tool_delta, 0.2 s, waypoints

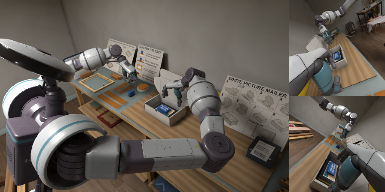R 104 748 1027, -9 99 10, -66 -13 74, 97, tips 21 -1 153, 30 117 155, 5 115 154. L -159 752 1270, 7 100 -5, -78 8 62, 16, tips 24 -33 133, 26 -84 135, 8 -54 93. Base. Camera 938, -5 57 82, 100 9 0

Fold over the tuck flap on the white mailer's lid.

R500500499500500500488t500487499i492513498m503440440 L501501500501499500501t500500500i500500500m500500500 B500500500
